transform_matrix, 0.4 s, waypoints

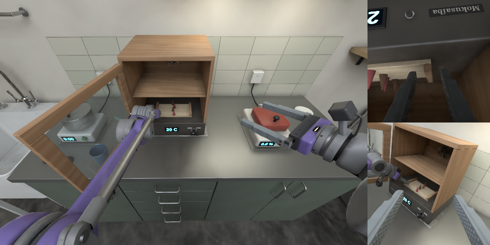R 346 -200 377, 81 55 -21, 58 -80 16, 80. L 648 147 131, 79 0 -61, 0 100 0, 38. Camera 43 -1 636, 72 0 -69, -1 -100 0
right matrix: 0.082 0.585 0.807 0.346 0.251 -0.796 0.551 -0.200 0.964 0.158 -0.212 0.377; gripper: 0.080
left matrix: -0.611 -0.001 0.792 0.648 -0.002 1.000 0.000 0.147 -0.792 -0.001 -0.611 0.131; gripper: 0.038

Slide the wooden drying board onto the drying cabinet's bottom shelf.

right matrix: 0.081 0.585 0.807 0.346 0.251 -0.796 0.551 -0.200 0.964 0.158 -0.212 0.377
left matrix: -0.610 -0.001 0.792 0.570 -0.001 1.000 0.001 0.146 -0.792 -0.001 -0.610 0.151
